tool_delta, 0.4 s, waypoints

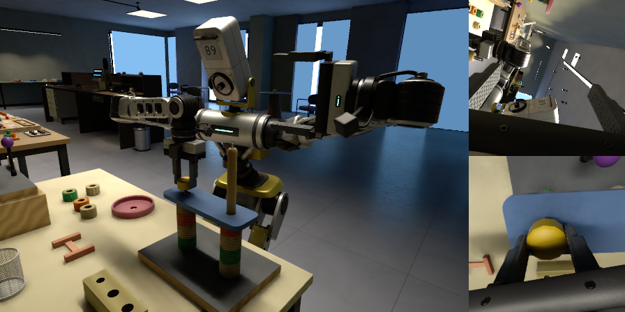R -132 297 755, 0 100 0, 86 0 -52, 45. L 81 34 522, -86 -2 51, -5 -99 -13, 110. Base. Camera 533, 1 28 96, 100 -2 0

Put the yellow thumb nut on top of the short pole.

R500500503500500500490 L500500500 B500500500
